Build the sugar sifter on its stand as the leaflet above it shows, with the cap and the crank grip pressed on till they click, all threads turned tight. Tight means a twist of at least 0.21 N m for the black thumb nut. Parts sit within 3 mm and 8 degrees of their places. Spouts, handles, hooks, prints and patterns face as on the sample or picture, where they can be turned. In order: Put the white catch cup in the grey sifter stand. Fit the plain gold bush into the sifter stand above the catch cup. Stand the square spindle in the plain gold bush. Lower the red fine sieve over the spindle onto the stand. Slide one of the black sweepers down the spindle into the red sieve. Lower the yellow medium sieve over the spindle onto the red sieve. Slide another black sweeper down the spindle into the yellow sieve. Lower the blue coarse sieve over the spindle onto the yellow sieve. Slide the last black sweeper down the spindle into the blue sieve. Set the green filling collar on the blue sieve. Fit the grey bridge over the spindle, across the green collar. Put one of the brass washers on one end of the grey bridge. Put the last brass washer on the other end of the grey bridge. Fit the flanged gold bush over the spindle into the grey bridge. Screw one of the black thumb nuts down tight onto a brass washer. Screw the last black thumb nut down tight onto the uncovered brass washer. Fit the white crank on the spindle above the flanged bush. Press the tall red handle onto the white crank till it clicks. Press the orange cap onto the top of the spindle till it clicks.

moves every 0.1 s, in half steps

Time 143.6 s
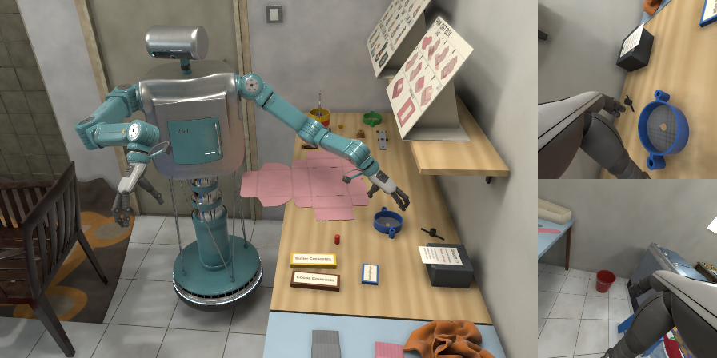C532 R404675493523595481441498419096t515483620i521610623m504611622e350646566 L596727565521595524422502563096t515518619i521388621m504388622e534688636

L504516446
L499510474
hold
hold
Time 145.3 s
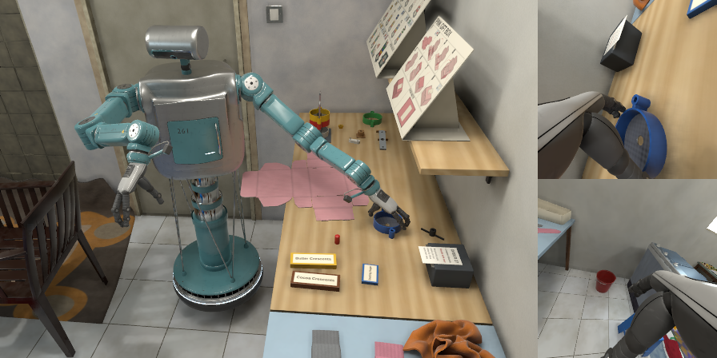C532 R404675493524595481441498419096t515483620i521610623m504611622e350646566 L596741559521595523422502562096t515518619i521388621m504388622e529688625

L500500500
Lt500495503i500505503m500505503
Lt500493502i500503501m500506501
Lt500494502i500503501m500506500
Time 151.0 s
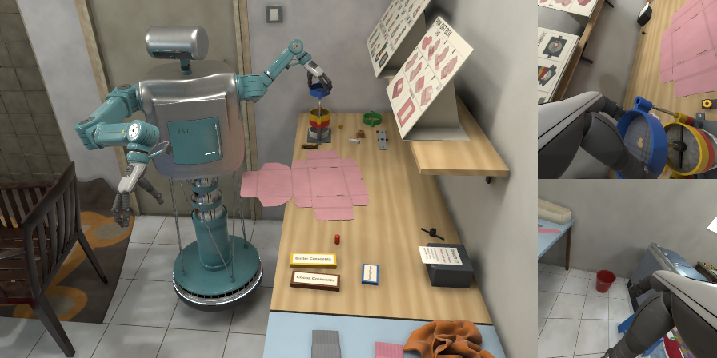C532 R404675493523595481441498419096t515483620i521610623m504611622e350646566 L551683748523595520429503570096t515512623i520398625m504400625e475676729

hold
L500498498498500504500
L500498498490500510500
L500502498488500509500
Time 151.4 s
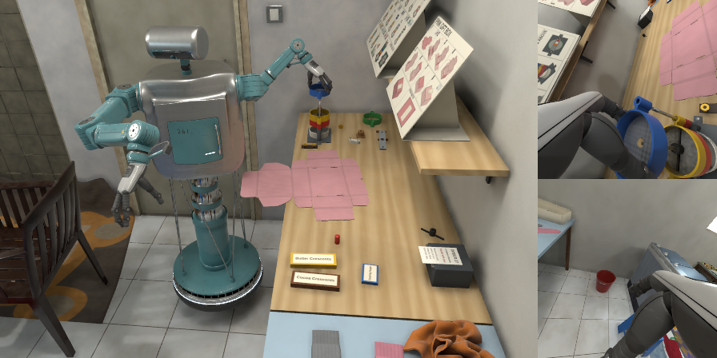C532 R404675493524595481441498419096t515483620i521610623m504611622e350646566 L551683747519597516428503570096t516512623i520398625m504400625e476674729

L500506500
L500510500
L500510500
L500510500
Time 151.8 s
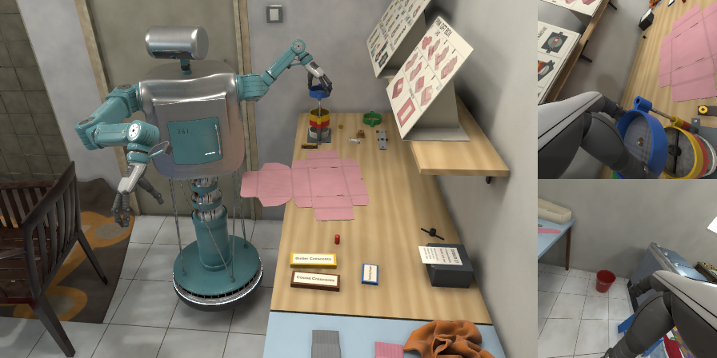C532 R404675493524595481441498419096t515483620i521610623m504611622e350646566 L551685747518597514428503570096t516512623i520398625m504400625e477675729

L500510500
L500512500
L500510500i500507502m500509501
L500510500
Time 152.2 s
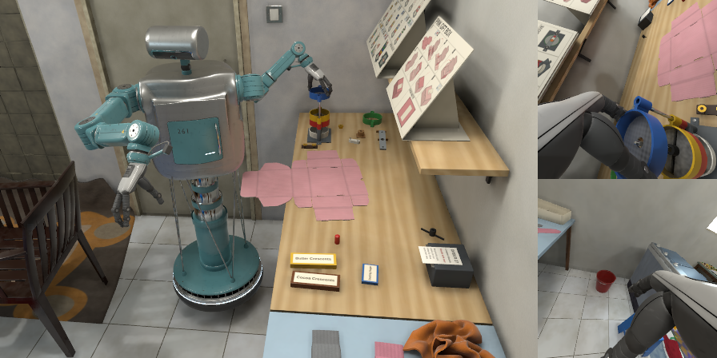C532 R404675493523595481441498419096t515483620i521610623m504611622e350646566 L551687747518597514428503570096t516511623i521397625m504399625e476676728

L500510500
hold
L500498500
hold
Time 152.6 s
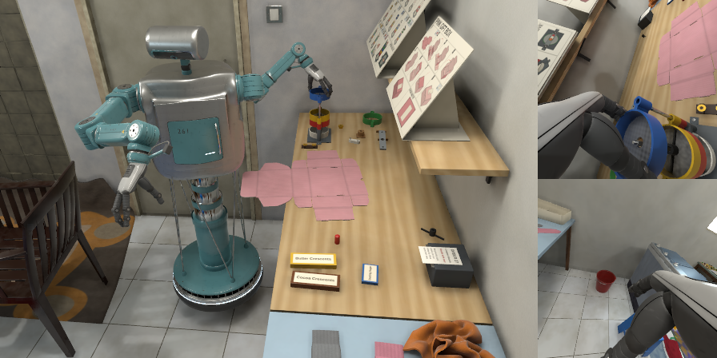C532 R404675493523595481441498419096t515483620i521610623m504611622e350646566 L551688747518597514428503570096t515511623i521397625m504399626e476676728

hold
hold
hold
hold
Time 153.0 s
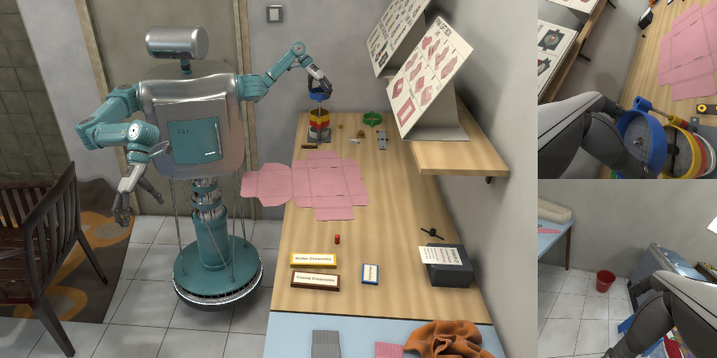C532 R404675493523595481441498419096t515483620i521610623m504611622e350646566 L551688747518597514428503570096t515511623i521397625m504399626e476676728

L500496498
L500492496
hold
hold
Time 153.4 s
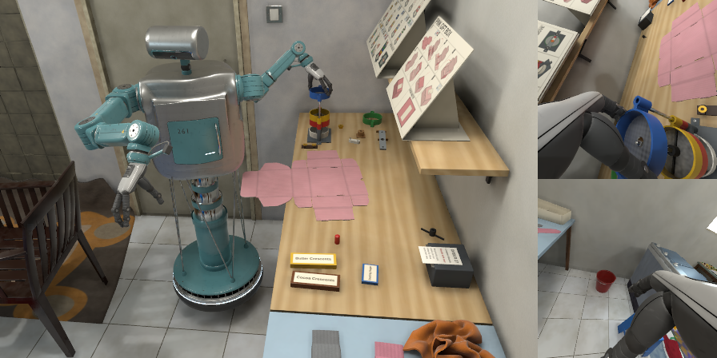C532 R404675493523595481441498419096t515483620i521610623m504611622e350646566 L551687747518597514428503570096t516511623i521397625m504399626e476676729

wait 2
L498500502
L498502504500500498500
L498506504
L498508502
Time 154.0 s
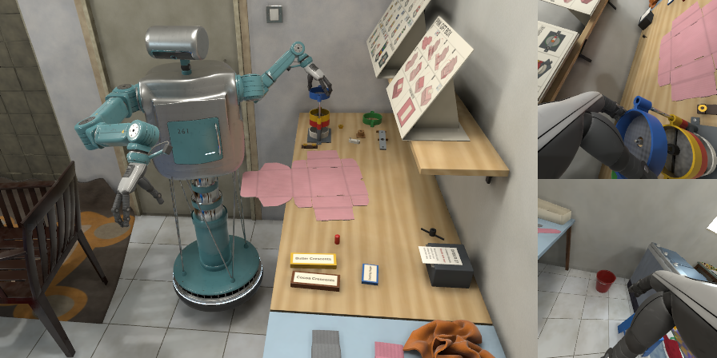C532 R404675493524595481441498419096t515483620i521610623m504611622e350646566 L551687748519597514428504570096t516511623i521397625m504399626e476676728

L500508500
L500508500502502500500
hold
L498502500500500500500
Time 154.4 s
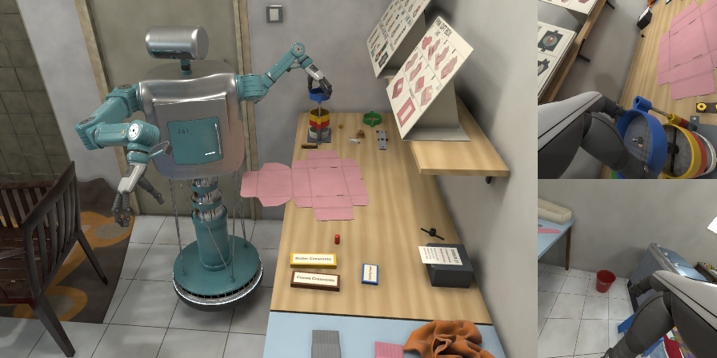C532 R404675493523595481441498419096t515483620i521610623m504611622e350646566 L551689748519597515429503570096t516511623i521397625m504399626e476677728

Lt499480504m501510500
hold
hold
L500514498
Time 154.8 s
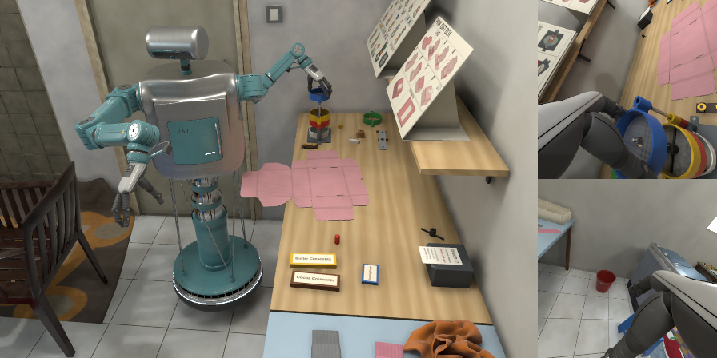C532 R404675493523595481441498419096t515483620i521610623m504611622e350646566 L551689748519597515429504570096t515511623i521397625m504399626e475677728

L500534498
L498554500
L498568500
L498570498
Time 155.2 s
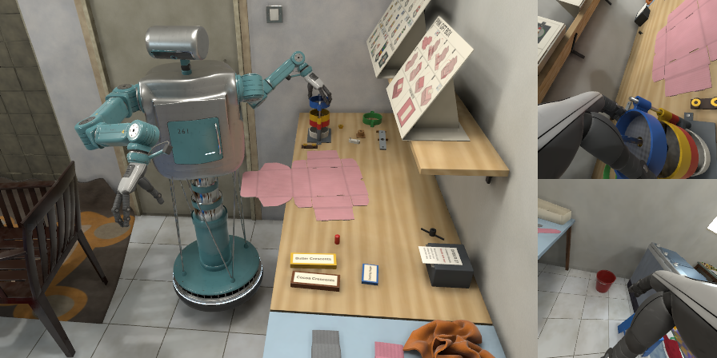C532 R404675493523595481441498419096t515483620i521610623m504611622e350646566 L551700748519597514428504570096t515511623i520397625m503399626e474682726

L498562498
L498544498
L498524498
L498510498
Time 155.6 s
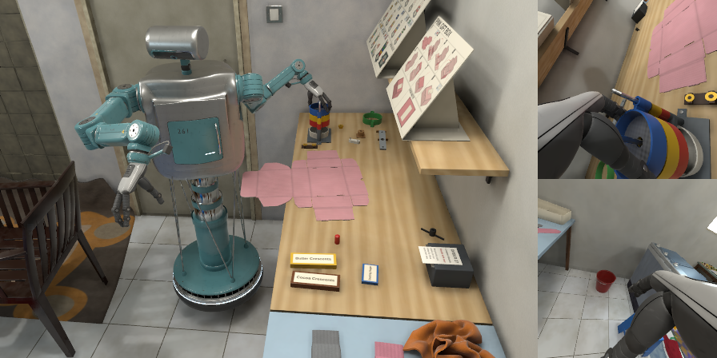C532 R404675493523595481441498419096t515483620i521610623m504611622e350646566 L551708748519597515428504570096t514511623i520397625m503399626e473686723

hold
hold
hold
L500500500500500500500
hold
hold
hold
L500500500500500500500
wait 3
Lt501486503i499505501m501508500
Lt500496501i500501500m500502500
Lt500501500i500499500m500499500
Lt500501500m500498500
